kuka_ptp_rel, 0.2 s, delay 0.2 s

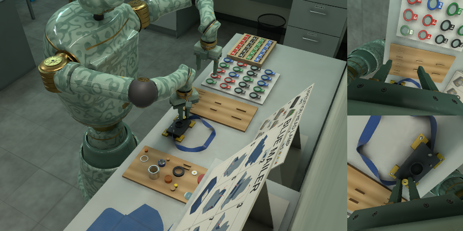R joints 101 -4 -112 91 115 -80 155, 390 79 42, 0 0 -100, -61 -80 0, 17. L joints 103 67 -94 127 126 -108 3, 393 285 152, 0 0 -100, 100 -1 0, 68. Torso joints 298. Base. Camera 898 -881 1049, -37 63 -68, 87 49 -2

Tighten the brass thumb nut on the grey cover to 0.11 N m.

R: PTP_REL {A1 -0.07, A2 0.03, A3 0.06, A4 -0.10, A5 0.10, A6 -0.07, A7 -0.14}
R: GRIP(31.7)
